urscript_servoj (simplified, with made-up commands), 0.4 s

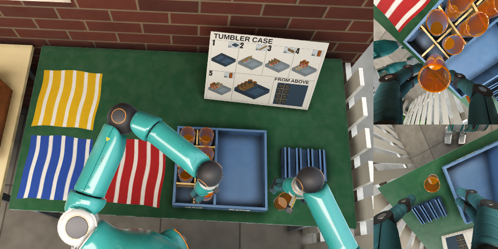R joints 93 80 -54 109 100 -100 -41, 467 -278 190, 0 0 -100, -6 100 0, 79, tips 0 -49 145, 12 47 147, -12 47 147. L joints 119 37 -72 112 -77 90 81, 358 -31 176, 0 0 -100, 94 -35 0, 46, tips 0 32 145, 12 -32 146, -12 -32 146. Torso joints 424. Base. Camera 129 -93 1461, 29 17 -94, 47 -88 -1
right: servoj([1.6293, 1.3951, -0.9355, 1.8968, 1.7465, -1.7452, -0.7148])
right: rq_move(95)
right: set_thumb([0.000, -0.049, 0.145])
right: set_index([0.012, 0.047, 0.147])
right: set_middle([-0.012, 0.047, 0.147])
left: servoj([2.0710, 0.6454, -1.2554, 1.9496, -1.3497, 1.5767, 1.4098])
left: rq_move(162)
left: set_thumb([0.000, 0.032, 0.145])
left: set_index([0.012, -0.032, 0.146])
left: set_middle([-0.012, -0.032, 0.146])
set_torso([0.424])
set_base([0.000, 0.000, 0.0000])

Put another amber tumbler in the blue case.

right: rq_move(94)
right: set_index([0.012, 0.048, 0.147])
right: set_middle([-0.012, 0.048, 0.147])
left: servoj([2.0445, 0.6458, -1.2731, 1.9638, -1.3822, 1.5556, 1.4127])
left: rq_move(192)
left: set_thumb([0.000, 0.016, 0.141])
left: set_index([0.012, -0.018, 0.143])
left: set_middle([-0.012, -0.018, 0.143])
set_base([0.000, 0.000, 0.0001])
